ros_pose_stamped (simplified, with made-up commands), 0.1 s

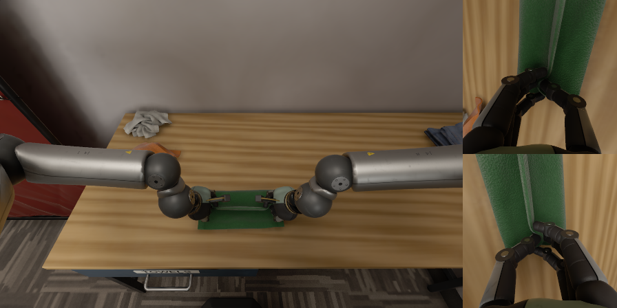R 447 -135 829, 40 19 -90, 92 -4 40, 0, tips 0 -7 145, 23 -2 145, 0 10 149, -23 -8 142. L 448 74 831, 42 -19 -89, -91 -5 -41, 1, tips 0 9 144, 23 2 145, 0 -9 149, -23 4 143. Base. Head 0 49. Camera 133 0 1443, 66 0 -75, 0 -100 0
right_pose: {position: {x: 0.4467, y: -0.1348, z: 0.8289}, orientation: {x: 0.690, y: 0.688, z: 0.213, w: 0.077}}
right_gripper: {position: 0.0000}
right_thumb: {thumb_x: 0.0000, thumb_y: -0.0073, thumb_z: 0.1445}
right_index: {index_x: 0.0230, index_y: -0.0021, index_z: 0.1447}
right_middle: {middle_x: 0.0000, middle_y: 0.0102, middle_z: 0.1489}
right_ring: {ring_x: -0.0230, ring_y: -0.0081, ring_z: 0.1421}
left_pose: {position: {x: 0.4485, y: 0.0740, z: 0.8314}, orientation: {x: -0.691, y: 0.683, z: -0.221, w: 0.080}}
left_gripper: {position: 0.0011}
left_thumb: {thumb_x: 0.0000, thumb_y: 0.0093, thumb_z: 0.1442}
left_index: {index_x: 0.0230, index_y: 0.0025, index_z: 0.1449}
left_middle: {middle_x: 0.0000, middle_y: -0.0094, middle_z: 0.1486}
left_ring: {ring_x: -0.0230, ring_y: 0.0045, ring_z: 0.1430}
base: {forward: 0.0000, left: 0.0000, turn_left: 0.000}
head: {pan: 0.001, tilt: 0.850}

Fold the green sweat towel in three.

right_pose: {position: {x: 0.4418, y: -0.1371, z: 0.8232}, orientation: {x: 0.685, y: 0.689, z: 0.223, w: 0.082}}
right_thumb: {thumb_x: 0.0000, thumb_y: 0.0120, thumb_z: 0.1336}
right_index: {index_x: 0.0230, index_y: -0.0087, index_z: 0.1414}
right_middle: {middle_x: 0.0000, middle_y: -0.0074, middle_z: 0.1416}
right_ring: {ring_x: -0.0230, ring_y: -0.0093, ring_z: 0.1416}
left_pose: {position: {x: 0.4435, y: 0.0769, z: 0.8256}, orientation: {x: -0.687, y: 0.685, z: -0.227, w: 0.087}}
left_gripper: {position: 0.0000}
left_thumb: {thumb_x: 0.0000, thumb_y: -0.0093, thumb_z: 0.1341}
left_index: {index_x: 0.0230, index_y: 0.0094, index_z: 0.1410}
left_middle: {middle_x: 0.0000, middle_y: 0.0072, middle_z: 0.1414}
left_ring: {ring_x: -0.0230, ring_y: 0.0076, ring_z: 0.1410}
base: {forward: -0.0001, left: 0.0000, turn_left: 0.000}
head: {pan: 0.001, tilt: 0.852}
